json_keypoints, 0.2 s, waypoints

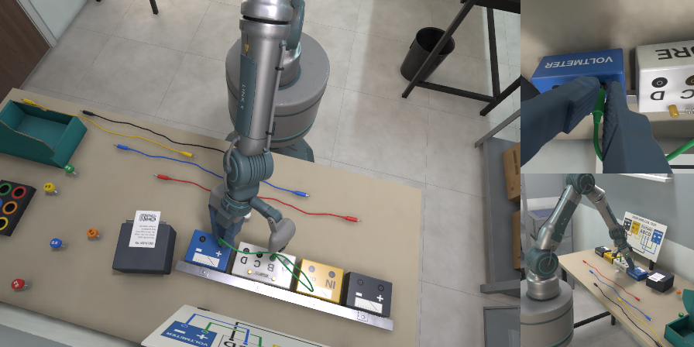R 582 132 70, 43 -2 -90, 21 98 8, 10. Base. Camera 712 258 830, -39 -16 -91, -45 89 4
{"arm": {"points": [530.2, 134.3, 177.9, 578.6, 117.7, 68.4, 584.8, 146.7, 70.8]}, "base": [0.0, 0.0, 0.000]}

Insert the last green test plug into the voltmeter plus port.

{"arm": {"points": [528.2, 134.3, 167.0, 577.5, 118.7, 57.9, 583.0, 144.9, 59.9]}, "base": [0.5, 0.3, 0.001]}
